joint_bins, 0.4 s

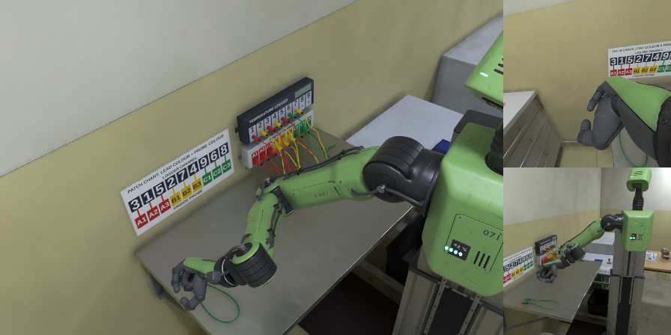R joints -2 53 129 -111 134, 430 -467 226, 62 -24 -75, -34 -94 2, 9, tips 17 29 107, 18 64 108, 6 43 74, -10 40 66. Torso joints 838. Base. Camera 695 35 1030, -56 -52 -65, -62 78 -8

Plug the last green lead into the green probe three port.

109 126 97 127 190 25 128 128 128 128 128 128 128 128 128 128 128 128 128 128 128 128
